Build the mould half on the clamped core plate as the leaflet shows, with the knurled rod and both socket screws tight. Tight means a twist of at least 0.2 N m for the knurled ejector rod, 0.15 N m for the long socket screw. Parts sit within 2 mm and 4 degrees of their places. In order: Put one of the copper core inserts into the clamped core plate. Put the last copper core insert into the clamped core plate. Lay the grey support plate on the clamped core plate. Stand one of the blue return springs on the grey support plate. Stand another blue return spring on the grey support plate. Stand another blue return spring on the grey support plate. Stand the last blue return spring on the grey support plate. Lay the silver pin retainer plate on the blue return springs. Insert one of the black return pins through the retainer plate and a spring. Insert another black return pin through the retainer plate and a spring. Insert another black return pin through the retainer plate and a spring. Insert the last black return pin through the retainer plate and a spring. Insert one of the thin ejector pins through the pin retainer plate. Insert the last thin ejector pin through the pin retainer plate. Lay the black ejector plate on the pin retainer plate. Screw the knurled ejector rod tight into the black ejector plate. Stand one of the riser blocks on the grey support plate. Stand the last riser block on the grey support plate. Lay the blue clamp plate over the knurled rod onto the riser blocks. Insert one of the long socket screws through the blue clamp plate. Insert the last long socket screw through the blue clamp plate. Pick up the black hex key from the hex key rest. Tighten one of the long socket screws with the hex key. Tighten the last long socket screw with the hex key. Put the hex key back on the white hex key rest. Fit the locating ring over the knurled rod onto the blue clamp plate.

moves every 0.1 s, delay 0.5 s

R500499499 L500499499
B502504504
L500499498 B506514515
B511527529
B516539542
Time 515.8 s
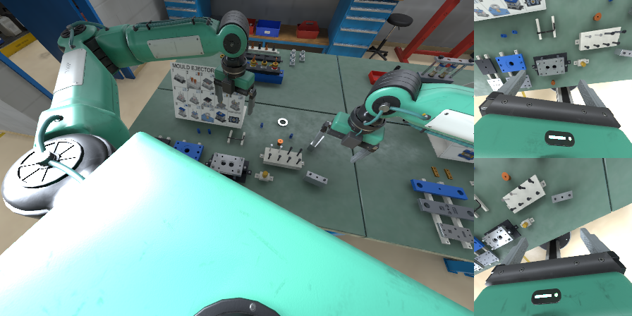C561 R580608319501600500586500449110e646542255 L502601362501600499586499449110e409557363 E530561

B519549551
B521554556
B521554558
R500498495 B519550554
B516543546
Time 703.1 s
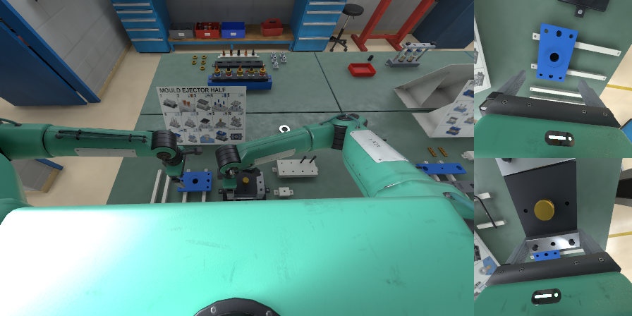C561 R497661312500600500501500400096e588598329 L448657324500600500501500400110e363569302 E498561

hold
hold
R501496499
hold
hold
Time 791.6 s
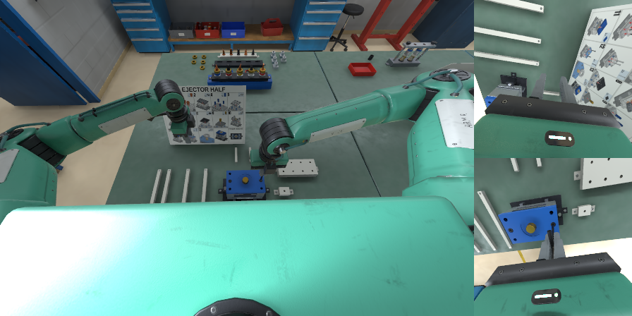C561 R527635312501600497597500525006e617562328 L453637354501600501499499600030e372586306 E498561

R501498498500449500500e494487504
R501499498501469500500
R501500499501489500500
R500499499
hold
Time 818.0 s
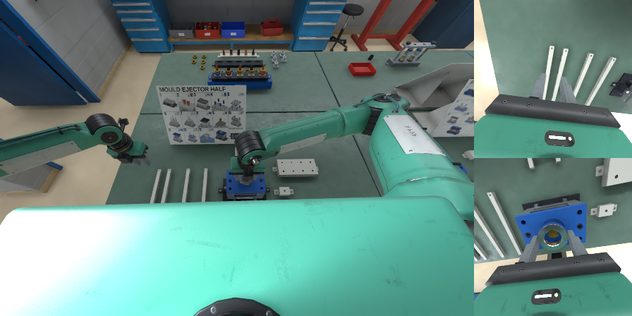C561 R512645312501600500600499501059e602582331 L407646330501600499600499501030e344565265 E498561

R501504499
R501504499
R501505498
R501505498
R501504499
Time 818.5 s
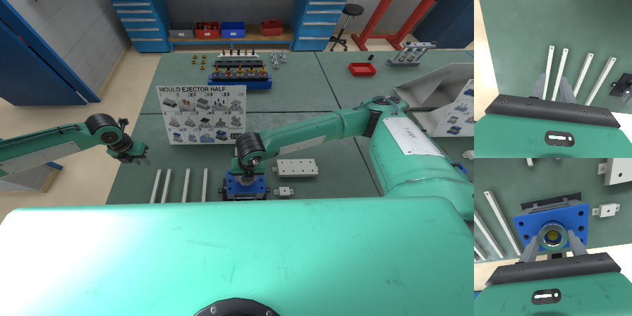C561 R512648312500600499600500501059e603583330 L407646330501600499600499501030e344565265 E498561

R501503499
hold
hold
R501499499
hold
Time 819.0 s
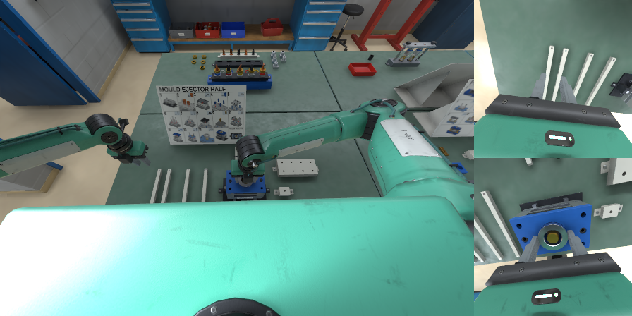C561 R512651312500600499600500501059e603585330 L407646330501600499600499501030e344565265 E498561

hold
hold
R501499499500500500521
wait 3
R501496499
R502486499
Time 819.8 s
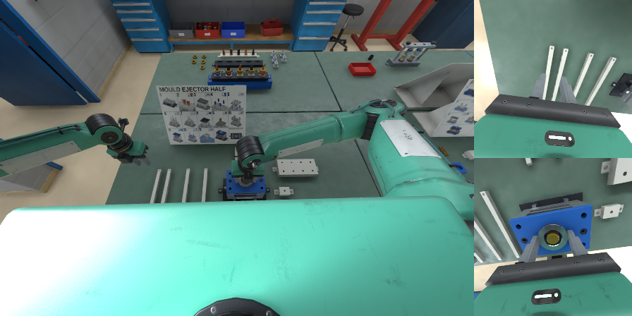C561 R512651312500600499600500501059e603585330 L407646330501600499600499501030e344565265 E498561

R510478501
R530476506 L501499499
R549476510
R558477512
R559477512501500500500
R557477512
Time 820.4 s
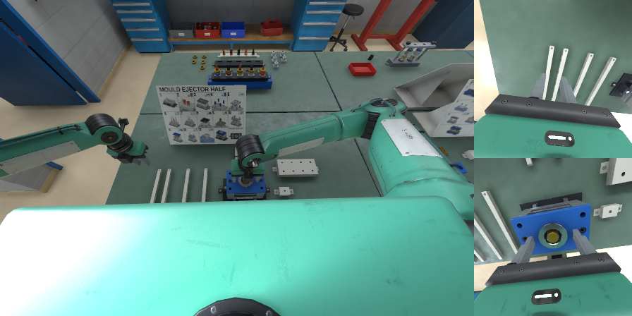C561 R512649312500600499600500501080e603584330 L407646330501600499600499501030e344565265 E498561

R554479512
R547482511
R538485509
R527490506
R516494503
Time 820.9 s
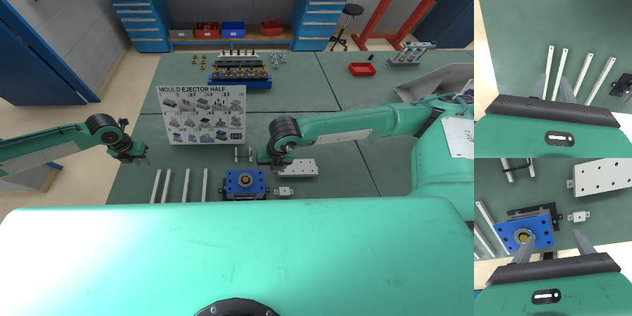C561 R537636318499600499600501501080e629571317 L407646330501600499600499501030e344565265 E498561

R508496501
R503498500
hold
R501499499
hold
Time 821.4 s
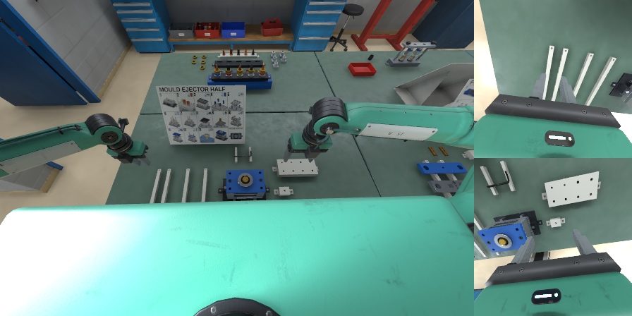C561 R560627323499600499600501502080e649562297 L407646330501600499600499501030e344565266 E498561

hold
hold
hold
R500500499
R499500498
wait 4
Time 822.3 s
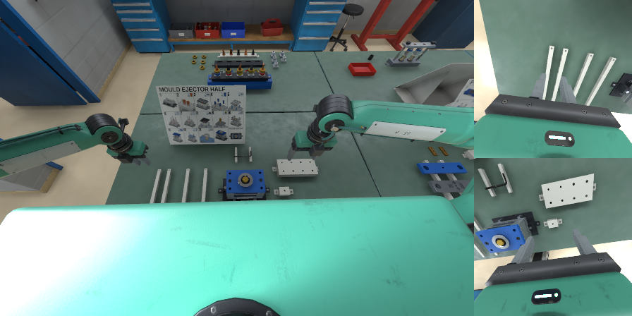C561 R562626324500600499600500501080e650561295 L407646330501600499600499501030e344565266 E498561

hold
hold
hold
hold
hold
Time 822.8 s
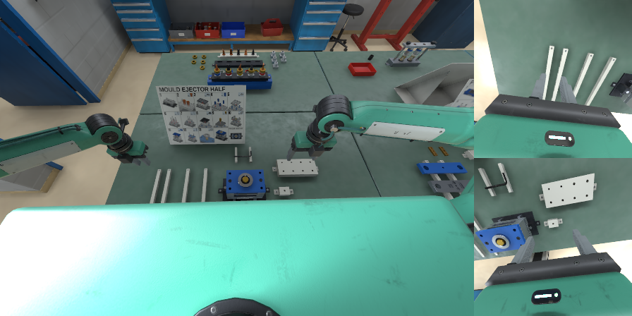C561 R562626323500600499600500501080e650561295 L407646330501600499600499501030e344565266 E498561

hold
hold
hold
hold
hold
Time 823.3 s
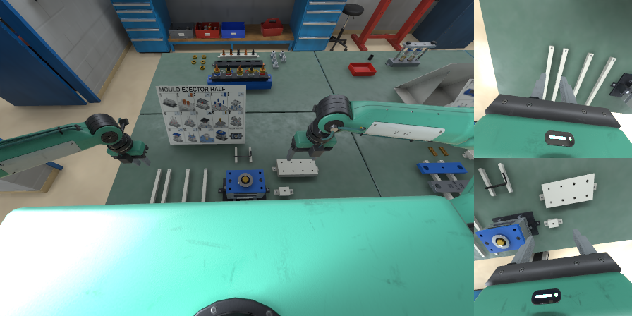C561 R562626323500600499600500501080e650561295 L407646330501600499600499501030e344565266 E498561

done
